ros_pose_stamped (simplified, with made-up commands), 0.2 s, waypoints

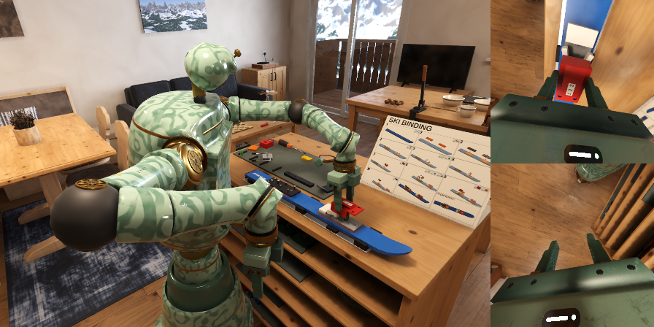R 282 -372 129, 0 0 -100, 17 98 0, 54. L 524 -14 101, 8 -9 -99, 72 70 -1, 49. Base. Camera 321 -848 653, -12 89 -44, 99 11 -4
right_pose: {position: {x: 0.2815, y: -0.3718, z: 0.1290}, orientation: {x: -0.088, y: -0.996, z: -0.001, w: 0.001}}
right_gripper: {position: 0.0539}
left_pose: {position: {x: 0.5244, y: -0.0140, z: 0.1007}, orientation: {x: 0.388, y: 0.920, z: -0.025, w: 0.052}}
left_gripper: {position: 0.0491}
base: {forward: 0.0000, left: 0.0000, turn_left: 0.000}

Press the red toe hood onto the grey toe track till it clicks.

right_pose: {position: {x: 0.2821, y: -0.3716, z: 0.1288}, orientation: {x: -0.088, y: -0.996, z: -0.001, w: 0.002}}
left_pose: {position: {x: 0.5279, y: -0.0111, z: 0.0972}, orientation: {x: 0.387, y: 0.920, z: -0.023, w: 0.050}}
left_gripper: {position: 0.0391}
